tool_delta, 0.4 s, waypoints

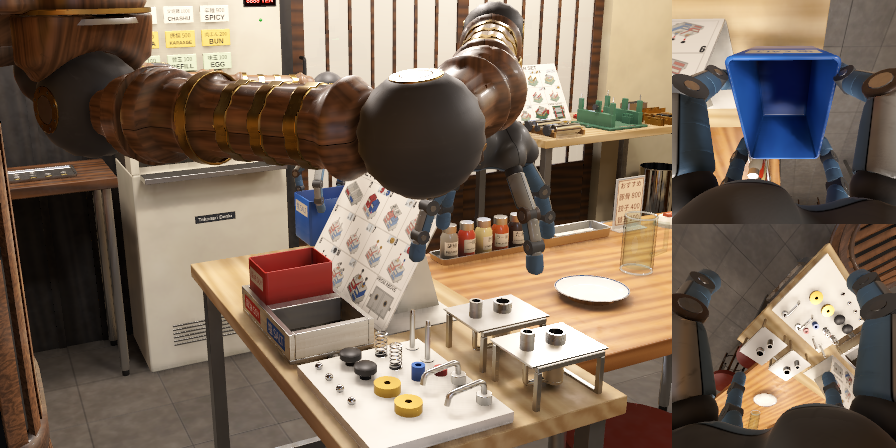R 204 337 1032, 0 100 0, -42 0 91, 195, tips 0 -110 179, 109 0 179, 0 109 179, -109 0 179. L -24 509 1932, 0 100 0, -93 0 36, 146, tips 0 86 180, 81 -7 180, 7 -80 180, -79 8 179. Base. Camera 639, -1 29 96, 100 2 0

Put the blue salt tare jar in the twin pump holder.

R501501499t500500500 L556562450499500499485t501472499i457532491m479542493r544473491 B500500500
